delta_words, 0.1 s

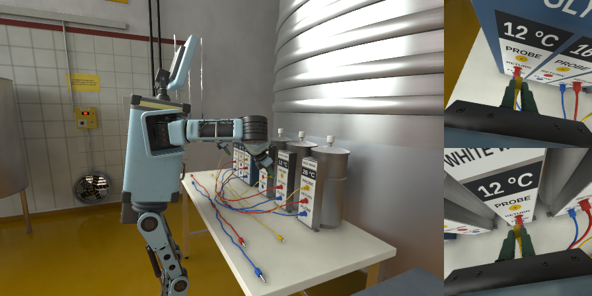R 273 346 1090, 53 82 20, 34 1 -94, 13. L 57 347 1650, 54 81 22, 38 0 -93, 13. Base. Camera 546, 0 18 98, 100 -1 0

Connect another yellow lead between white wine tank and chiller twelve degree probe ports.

R right 16 away 2 tipnear 1 ccw 1 close 13 L right 15 away 9 cw 1 close 13 B500500500
